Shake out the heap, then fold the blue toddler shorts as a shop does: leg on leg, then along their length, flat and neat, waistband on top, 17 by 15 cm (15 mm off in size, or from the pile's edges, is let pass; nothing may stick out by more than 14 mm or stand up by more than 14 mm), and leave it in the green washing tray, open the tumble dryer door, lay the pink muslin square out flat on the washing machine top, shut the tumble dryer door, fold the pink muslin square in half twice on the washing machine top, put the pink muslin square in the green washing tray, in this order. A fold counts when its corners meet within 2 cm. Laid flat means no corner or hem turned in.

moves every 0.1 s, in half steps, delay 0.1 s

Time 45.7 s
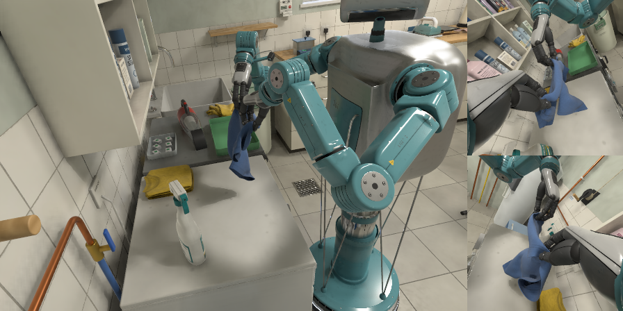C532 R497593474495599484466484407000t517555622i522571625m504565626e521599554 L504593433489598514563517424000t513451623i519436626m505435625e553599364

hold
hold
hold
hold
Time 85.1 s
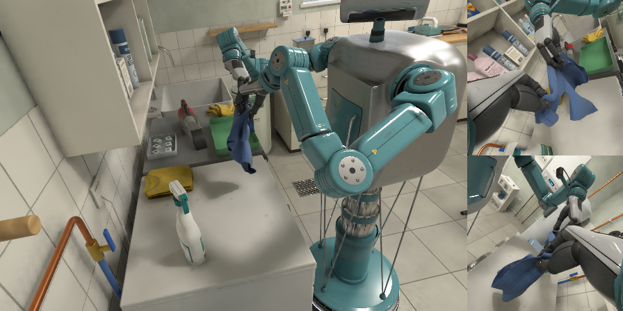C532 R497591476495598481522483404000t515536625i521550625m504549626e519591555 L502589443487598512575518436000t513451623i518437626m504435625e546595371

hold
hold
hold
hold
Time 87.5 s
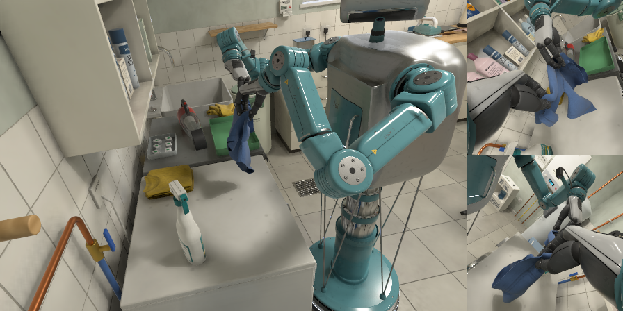C532 R497591476495598481522483404000t515536625i521550625m504549626e519591555 L502589443487598512575518436000t513451623i518437626m504435625e546595371

hold
hold
hold
hold
hold
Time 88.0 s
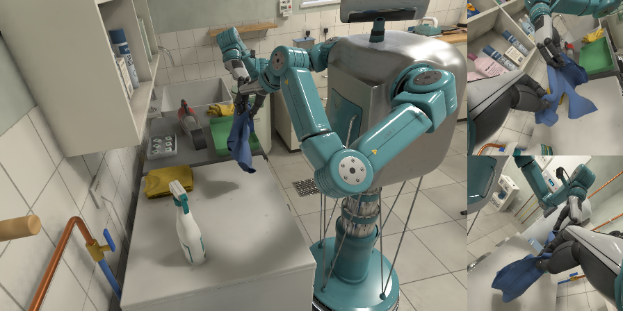C532 R497591476495598481522483404000t515536625i521550625m504549626e519591555 L502589443487598512575518436000t513451623i518437626m504435625e546595371

hold
hold
hold
hold
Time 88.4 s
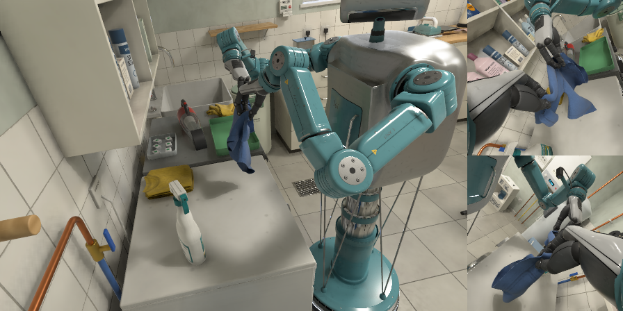C532 R497591476495598481522483404000t515536625i521550625m504549626e519591555 L502589443487598512575518436000t513451623i518437626m504435625e546595371

hold
hold
hold
hold
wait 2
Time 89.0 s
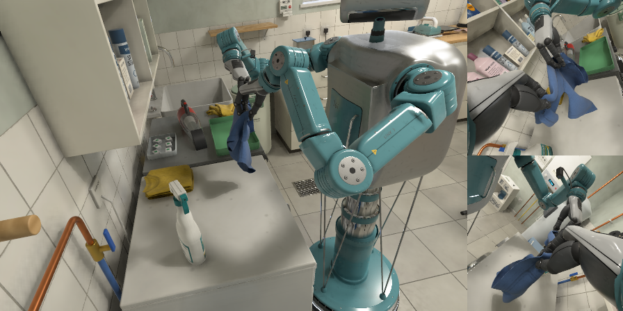C532 R497591476495598481522483404000t515536625i521550625m504549626e519591555 L502589443487598512575518436000t513451623i518437626m504435625e546595371

hold
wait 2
R507504505 L510504501498500500500
R517506508502500502500 L521508505498500498500
R530512514 L532514510495502497500
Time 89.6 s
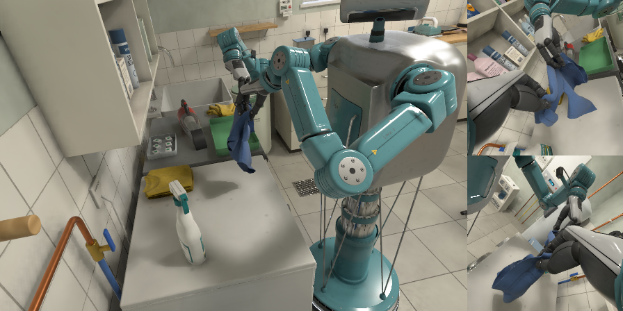C532 R498591477495598482522483404000t515536625i521550626m504549626e519591556 L504590444487599511575517436000t513451623i518437626m504435625e546595371

R541516517504500501500 L542518514495504497500
R549524520504500501500 L551526517495506497500
R553530521506498501500 L555532519495506497500
R553536521506498501500 L555540519495506495500
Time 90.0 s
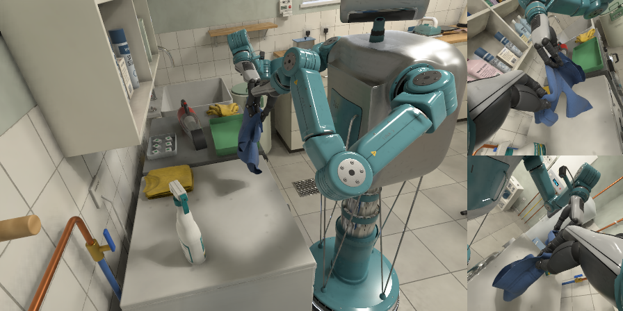C532 R508596480494599485524487404000t515536625i521550626m504549626e523594562 L514595447489599509573514433000t513451623i518437626m504435625e546597372

R551540519506498501500 L551544519495506495500
R547546520506498501500 L547550518493506493500
R543552518506498501500 L543556516493506493500
R536558515506498501500 L536560515493504495500
